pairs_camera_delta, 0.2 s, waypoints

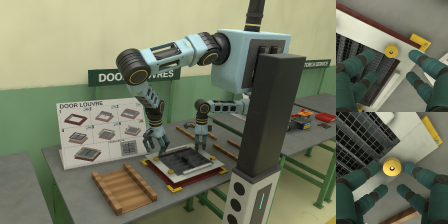R 169 181 1348, 0 94 34, 13 -33 93, 31, tips 17 -24 131, 19 23 131, -19 15 128, -19 -14 128. L -54 176 1199, 1 91 42, -87 -20 45, 45, tips 19 31 131, 19 -31 131, -19 -30 131, -19 30 131. Base. Camera 685, 9 -93 -35

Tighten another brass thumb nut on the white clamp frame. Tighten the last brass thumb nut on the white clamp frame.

R: position x=+0 y=-2 z=-1 rotation rx=+0.0 ry=+0.2 rz=+0.0 grip=+12 thumb thumb_x=+1 thumb_y=-5 thumb_z=+0 index index_x=+0 index_y=+10 index_z=+0 middle middle_x=+0 middle_y=+12 middle_z=+2 ring ring_x=+0 ring_y=-13 ring_z=+2 | L: position x=-31 y=-9 z=-32 rotation rx=+1.1 ry=-14.9 rz=-14.8 grip=+1 thumb thumb_x=+0 thumb_y=+0 thumb_z=+0 index index_x=+0 index_y=+0 index_z=+0 middle middle_x=+0 middle_y=+0 middle_z=+0 ring ring_x=+0 ring_y=+0 ring_z=+0 | base forward=+0 left=+0 turn_left=+0.0
